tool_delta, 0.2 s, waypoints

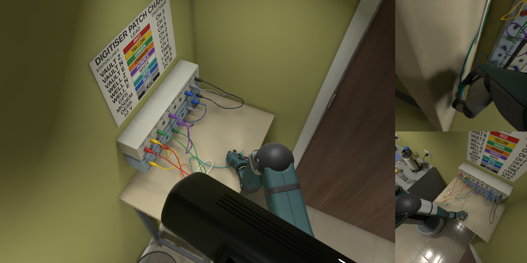R 149 1148 667, 44 52 73, -86 0 52, 3, tips 18 33 107, 18 57 108, 6 45 63. Base. Camera 2004, -3 82 57, 100 4 0

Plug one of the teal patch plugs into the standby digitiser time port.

R500500502500500500497t500505498i501494497m500500500 B500500500
